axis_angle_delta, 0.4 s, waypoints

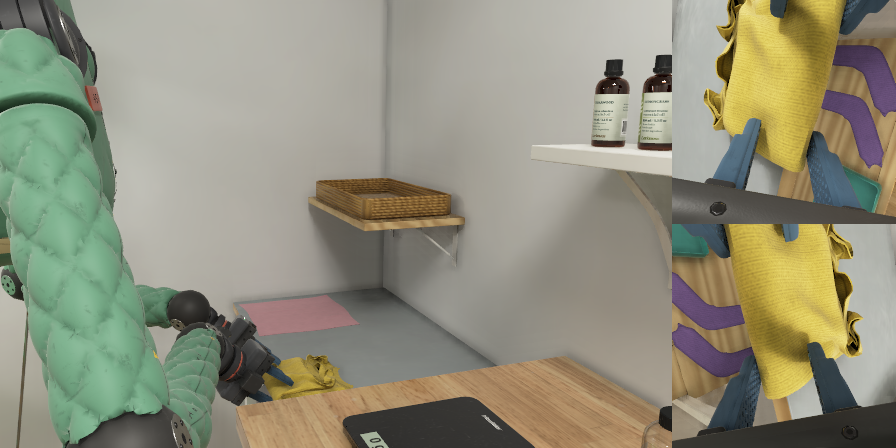R 455 -51 818, 74 24 -63, 65 0 76, 41. L 455 52 819, 74 -24 -63, -65 0 -76, 40. Base. Camera 208 -1131 1360, 32 93 -18, 95 -32 0

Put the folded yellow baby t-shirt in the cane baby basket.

right position: -0.1 0.0 0.0; rotation: -0.24 0.97 -0.01 0.4; gripper: 3.3
left position: 0.0 0.0 0.0; rotation: -0.27 0.96 0.01 0.4; gripper: 3.2
base: 0.0 0.0 0.0
